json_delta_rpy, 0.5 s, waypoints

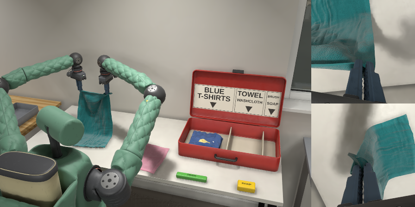R 838 163 318, -1 1 -100, -100 0 1, 4. L 838 370 318, -1 0 -100, 34 94 0, 5. Base. Camera -818 -755 1146, 85 30 -44, 32 -95 -3

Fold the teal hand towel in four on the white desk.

{"right": {"position": {"x": 43.8, "y": -0.4, "z": -38.6}, "rotation": {"roll": 0.0, "pitch": -0.2, "yaw": 0.0}, "grip": 0.00}, "left": {"position": {"x": 43.0, "y": 0.4, "z": -38.6}, "rotation": {"roll": 0.1, "pitch": -0.2, "yaw": -0.1}, "grip": 0.06}}
